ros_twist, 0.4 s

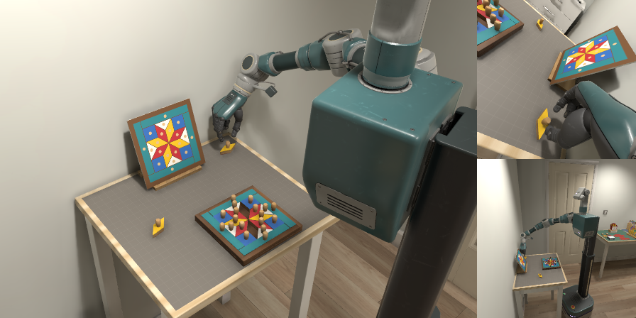R 592 -328 57, 0 0 -100, 30 95 0, 16, tips 15 26 124, 15 69 126, 6 44 74, -10 41 66, -21 39 60. Camera -163 673 923, 46 -65 -61, -80 -60 3

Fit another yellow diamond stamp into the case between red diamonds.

twist: {linear: {x: 0.001, y: 0.001, z: -0.049}, angular: {x: 0.00, y: 0.00, z: 0.00}}
gripper: {position: 0.008}
thumb: {thumb_x: -0.001, thumb_y: 0.009, thumb_z: 0.000}
index: {index_x: 0.000, index_y: -0.013, index_z: 0.000}
middle: {middle_x: 0.000, middle_y: 0.000, middle_z: 0.000}
ring: {ring_x: 0.000, ring_y: 0.000, ring_z: 0.000}
little: {little_x: 0.000, little_y: 0.000, little_z: 0.000}
